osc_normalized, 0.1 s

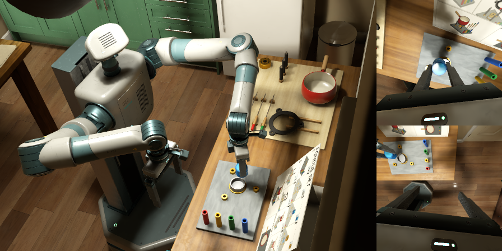R 502 -345 339, 0 0 -100, 0 -100 0, 128. L 608 -35 115, 0 0 -100, 57 -82 0, 45. Base. Camera 1125 -1001 1588, -41 54 -74, 87 48 -13

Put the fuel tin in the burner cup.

[0.000, 0.000, 0.000, 0.000, 0.000, 0.000, -1.00, -0.012, -0.022, -0.033, 0.000, 0.000, 0.019, 0.45, 0.000, 0.000, 0.000]
